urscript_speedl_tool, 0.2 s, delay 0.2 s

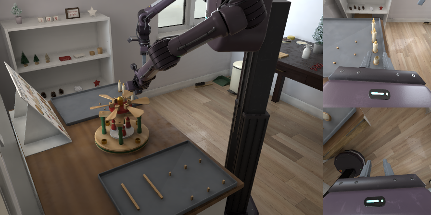R -96 627 1644, 0 100 0, -6 0 100, 34. L -144 665 1334, -32 64 69, 91 0 42, 32. Base. Camera 747, 1 50 87, 100 -2 0

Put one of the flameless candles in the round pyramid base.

speedl(in_tool([0.000, 0.000, 0.000, 0.00, 0.00, 0.00]), a=5) # right
rq_move(176) # right
speedl(in_tool([-0.034, -0.003, 0.032, 0.00, 0.00, 0.00]), a=5) # left
rq_move(180) # left
set_base([0.000, 0.000, 0.00])
